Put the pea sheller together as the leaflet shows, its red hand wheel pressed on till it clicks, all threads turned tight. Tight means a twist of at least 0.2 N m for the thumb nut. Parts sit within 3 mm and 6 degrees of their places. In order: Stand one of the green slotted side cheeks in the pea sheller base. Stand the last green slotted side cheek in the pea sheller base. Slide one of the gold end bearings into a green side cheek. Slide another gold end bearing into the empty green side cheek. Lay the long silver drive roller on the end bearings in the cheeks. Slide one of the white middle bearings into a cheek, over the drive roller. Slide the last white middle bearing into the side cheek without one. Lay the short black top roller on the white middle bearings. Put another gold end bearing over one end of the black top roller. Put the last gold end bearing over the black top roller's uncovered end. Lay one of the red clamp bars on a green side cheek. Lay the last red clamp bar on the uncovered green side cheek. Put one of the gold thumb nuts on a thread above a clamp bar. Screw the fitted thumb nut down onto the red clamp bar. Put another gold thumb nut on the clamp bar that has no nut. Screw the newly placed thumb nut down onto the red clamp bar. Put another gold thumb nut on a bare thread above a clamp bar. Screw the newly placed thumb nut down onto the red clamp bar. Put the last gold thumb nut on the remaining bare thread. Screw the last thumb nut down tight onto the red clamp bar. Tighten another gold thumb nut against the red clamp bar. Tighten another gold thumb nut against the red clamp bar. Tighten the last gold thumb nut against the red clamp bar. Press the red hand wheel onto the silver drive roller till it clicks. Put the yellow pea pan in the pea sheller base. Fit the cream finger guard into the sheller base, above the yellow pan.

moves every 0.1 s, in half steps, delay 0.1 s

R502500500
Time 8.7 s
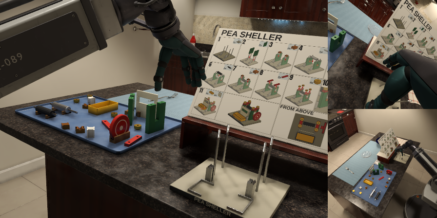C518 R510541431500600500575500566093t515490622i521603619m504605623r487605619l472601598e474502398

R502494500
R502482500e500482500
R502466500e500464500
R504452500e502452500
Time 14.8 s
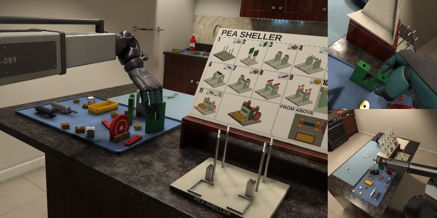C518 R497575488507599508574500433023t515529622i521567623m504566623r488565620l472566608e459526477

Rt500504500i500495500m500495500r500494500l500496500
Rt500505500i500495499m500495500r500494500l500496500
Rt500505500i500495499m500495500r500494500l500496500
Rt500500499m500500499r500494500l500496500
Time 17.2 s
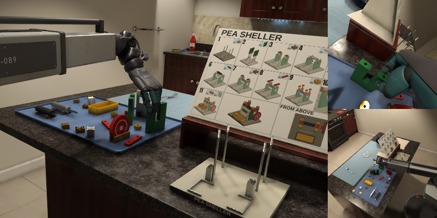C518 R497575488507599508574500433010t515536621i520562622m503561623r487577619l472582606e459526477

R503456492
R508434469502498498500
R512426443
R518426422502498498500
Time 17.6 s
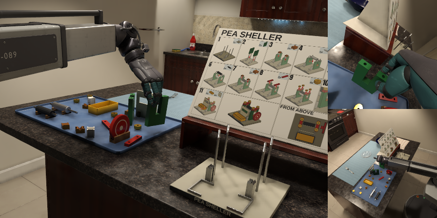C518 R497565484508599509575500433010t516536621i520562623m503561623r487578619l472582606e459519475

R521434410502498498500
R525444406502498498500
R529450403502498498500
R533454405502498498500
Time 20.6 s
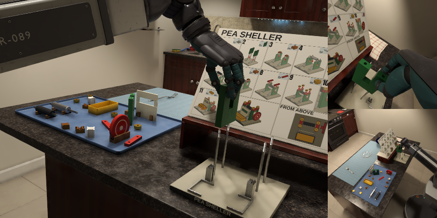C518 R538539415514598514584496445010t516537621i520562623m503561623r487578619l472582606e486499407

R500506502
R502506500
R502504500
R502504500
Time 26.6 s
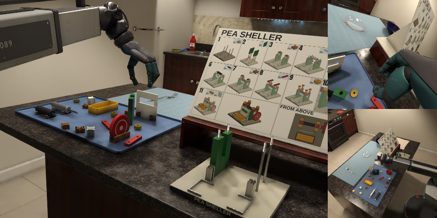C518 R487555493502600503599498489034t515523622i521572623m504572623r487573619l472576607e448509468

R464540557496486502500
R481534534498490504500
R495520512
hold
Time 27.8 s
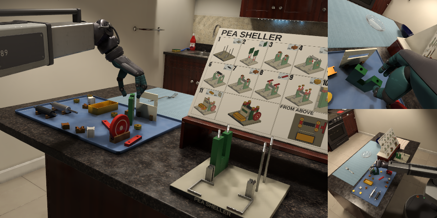C518 R479569506500600500600500499034t515523622i521572623m504572623r487573619l473574608e442519479

R502530500
R502520500
R504508500502502500500
hold
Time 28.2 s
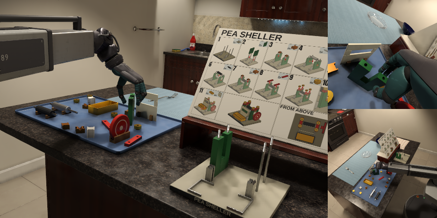C518 R479574506500600500600500499034t515523622i521572623m504572623r487573619l473574608e442525479

R502500498500500500500
hold
Ri500498500m500499500l500501500
Rt500503500i500495500m500495500r500497500l500497500
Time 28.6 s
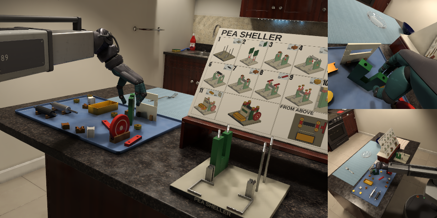C518 R479575506500600500600500499034t515523622i521572623m504572623r487573619l473574608e442525478

Rt500504500i500494500m500494500r500495500l500496500
Rt500504500i500493500m500494500l500496500
Rt500504500i500493499m500494500r500495500l500495500
Rt500504500i500494499m500494500r500495500l500495500
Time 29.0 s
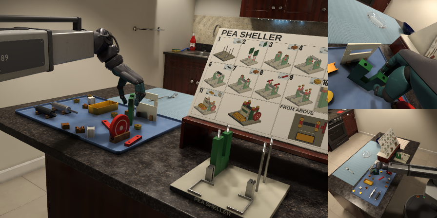C518 R479575506500600500600500499023t515527622i521564623m504565623r487568619l473570608e442525478

Rt500504500i500496499m500494500r500495500l500495500
Rt500504500m500494500r500495500l500495500
Rt500504500m500494500r500495500l500495500
Rt500499500m500499499r500495500l500495500
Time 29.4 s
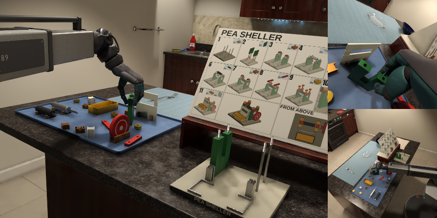C518 R479575506500600500600500499014t515530622i521560622m504559624r487562619l473564608e442525478

Rr500495500l500495500
Ri500501500r500495500l500495500
Rr500495500l500495499
Rt500502500i500504501r500497500
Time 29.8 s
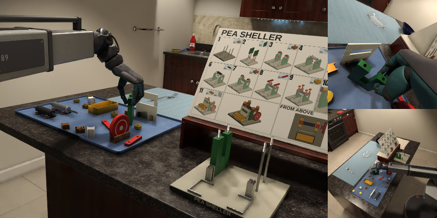C518 R479575506500600500600500499016t515529622i521560622m504559623r487555619l472557608e442525478

Rt501516495i499498499m500496498r500502500l500502500
Rt503528489i499489497m501492497
Rt504533483i499484495m501489495
Rt504530485i499484495m501487494
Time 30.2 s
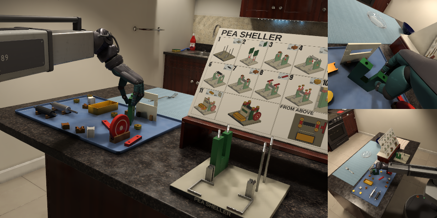C518 R479575506500600500600500499011t516535621i521561622m504560623r487556619l472558607e442525478

Rt503529485i499481494m501484493r500499500l500499500
hold
hold
Rr500501500l500501500
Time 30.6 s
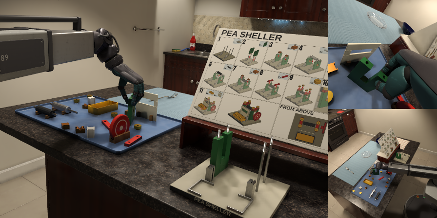C518 R479575506500600500600500499010t516535621i520561622m505559623r487555619l472557607e442525478

Rr501506500l499512501
Rl499513501
Rr501506500l500513500
Rr500507500l501511499
Rr500508500l501510499
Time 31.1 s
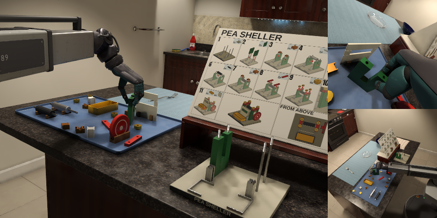C518 R479575506500600500600500499010t516535621i520561622m505559623r488561619l472570608e442525478

Rr500508500l500509498
Rr500509500
hold
hold
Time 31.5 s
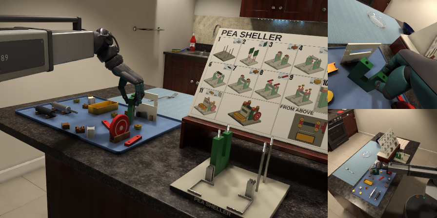C518 R479575506500600500600500499010t516535621i520561622m505559623r488571619l472581607e442525478

R506480496500502500500
R509462487502504500500
R521452456502510500500
R534452425502514500500
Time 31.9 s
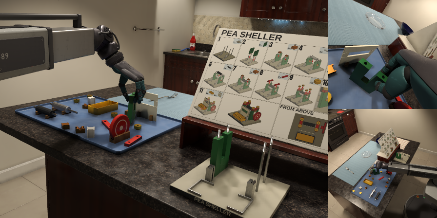C518 R479571505500600501600500498010t516535621i520560622m505559623r488575619l472582606e443522478

R543452410502514500500
R545458406502514500500
R547460406502514500500
R549462406502514500500
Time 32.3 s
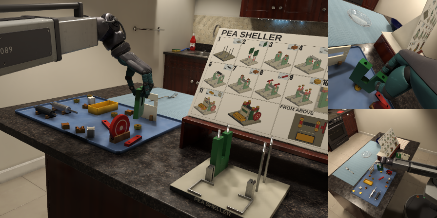C518 R487562488500600503599500488010t516535621i520560622m505559623r488575619l472582606e448514464

R551462408502512500500
R553464408502512500500
R555464407502514498500
R557464409500514498500
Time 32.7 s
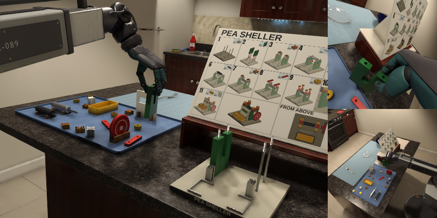C518 R497554469500600504598500479010t516535621i520560622m505559623r488575619l472582606e456508447

R559464409500512500500
R559464413502512500500
R563466413502514498500
R566468415502514498500
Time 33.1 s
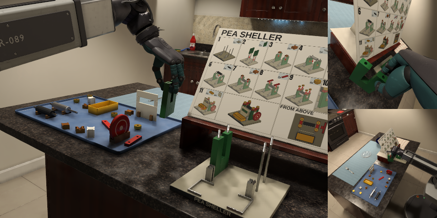C518 R509547450501600506595501470010t516535621i520560622m505559623r488575619l472582606e465502433

R570468416502514498500
R570468420502512498500
R574472422500512498500
R576474422500514498500
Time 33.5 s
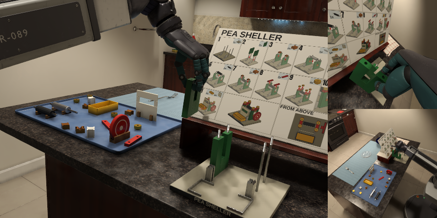C518 R523540433503600507592500461010t516535621i520560622m505559623r488575619l472582606e477497420

R580476424502514498500
R580480426502514498500
R583484427502514498500
R585488427502514498500
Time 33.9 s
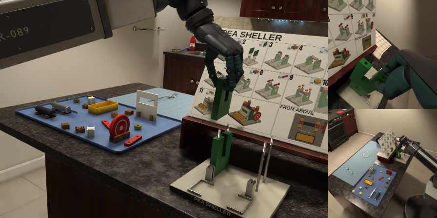C518 R539536417504600508588501452010t516535621i520560622m505559623r488575619l472582606e491493409

R585498429502516498500
R579510436502516498500
R559522455502514496500
R534526475500510496500
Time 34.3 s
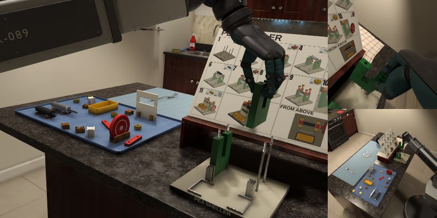C518 R556535402505599509582501443010t516535621i520560622m505559623r488575619l472582606e507492400

R513518491500506498500
hold
hold
hold
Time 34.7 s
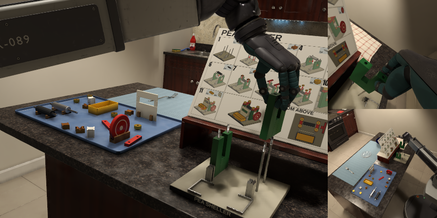C518 R560539398507599509579500439010t516535621i520560622m505559623r488575619l472582606e510496398

hold
R500500500496494498500
R500502500494486496500
R498502502494484496500
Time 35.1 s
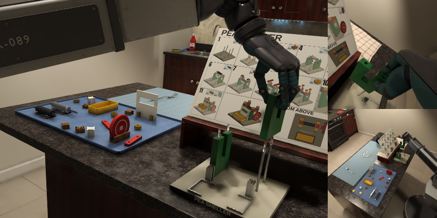C518 R560539398507599508580499440010t516535621i520560622m505559623r488575619l472582606e510496398

R498500502494486496500
R498502500496492496500
R500504500
R502506500
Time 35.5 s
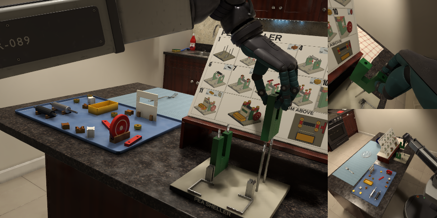C518 R560540399509600504585495448010t516535621i520560622m505559623r488575619l472582606e508498398

R502504500
R500504500
hold
R500504500
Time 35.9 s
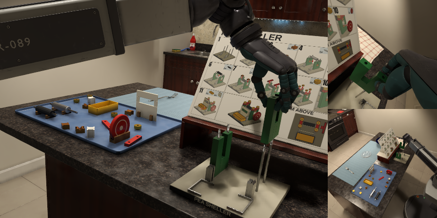C518 R560541398509599504586494448010t516535621i520560622m505559623r488575619l472582606e507499398

R502508500
R502510500
R502508502
hold
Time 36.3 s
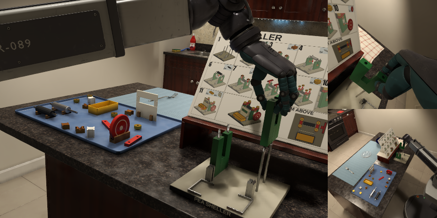C518 R560543398509599504585494448010t516535621i520560622m505559623r488575619l472582606e507500398

hold
hold
R500514500
R500532500
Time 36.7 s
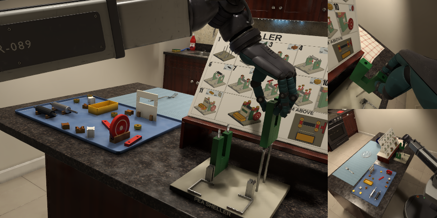C518 R560543399509599504585494448010t516535621i520560622m505559623r488575619l472582606e507501398

R502542500
R502546500
R500548500
R500548500
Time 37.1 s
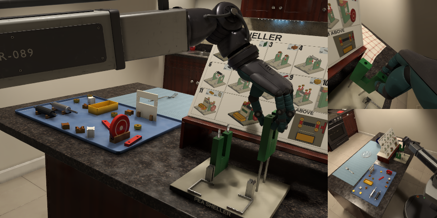C518 R560553399509599504586494448010t516535621i520560622m505559623r488575619l472582606e507508398

R500546500
R500548500
R502548502
R502546502
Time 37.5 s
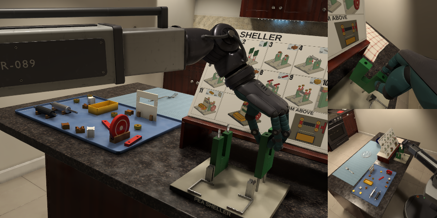C518 R560563399509599504585494448010t516535621i520560622m505559623r488575619l472582606e507516397

R500542500
R500536500
R502520500
hold
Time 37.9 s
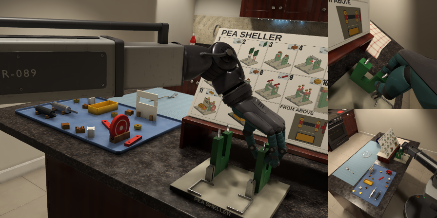C518 R560572399509599504585494448010t516535621i520560622m505559623r488575619l472582606e507524397

hold
R500502502t502523489i500486496m500489495r499504500
Rt500508497i500495499m500496498r500501500
Rt500499500i500501500m500501500
R502500500l500501500
Ri500501500m500501500r501500500l500502500
Rt500500499i500501500m500501500r500501500
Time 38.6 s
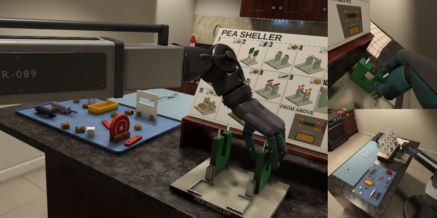C518 R560572399509599504585494448014t516532621i520562623m505560623r488576619l472583606e507525397

Rt500498500i500503500m500503500r500503500l500503499
Rt500493500i500507500m500508499r499507500l500506498
Rt499493500r499506500
Rt499496500i501504500r499503500l500502499
R500496502t499498500i501502500m499503500
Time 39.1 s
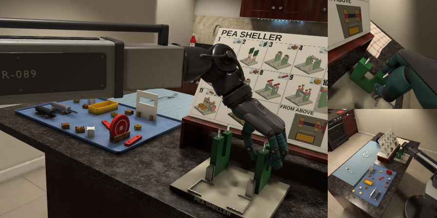C518 R560572399509599504585494448026t516527621i520568623m505567623r488582619l472588605e507525397

R500478502t499496500i501504500m499505500r500503500l500503499
R500458502500496502500t500495500i500505500m499505500l500502499
R499442508500484502500t500496501r500502500
R498438520500472500500r500499500
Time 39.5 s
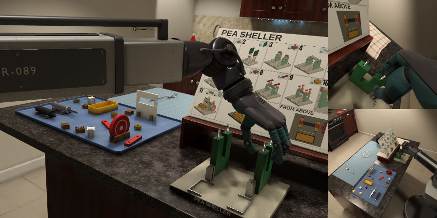C518 R560567399509600504586495449035t515523621i521572623m504573623r487585619l472591604e507521397

R493448533500464500500r500498500l501497501
R487460545502462500500r500497500
R482472554502462500500l501497501
R479480560502462500500r500497500l500497501
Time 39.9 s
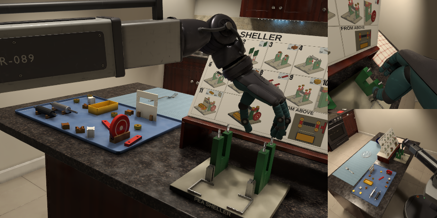C518 R558556405507600507595495471039t515521622i521574623m504574623r487584619l473588604e504512396

R473486564502460502500r500497500l500497501
R469490567502462502500r500497500l500497501
R463494571500462502500r500497500l500498501
R458498574500462500500r500497500l500498501
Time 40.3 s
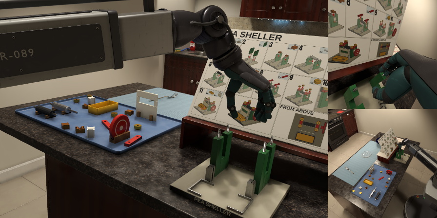C518 R552553418505600509600496498039t515521622i521574623m504574623r487580619l473584605e500509400

R450502574502460500500r500497500l500499500
R446506574502460502500r500497500l500499500
R440508575502462504500r500497500l500499500
R434508575502462502500l500498501
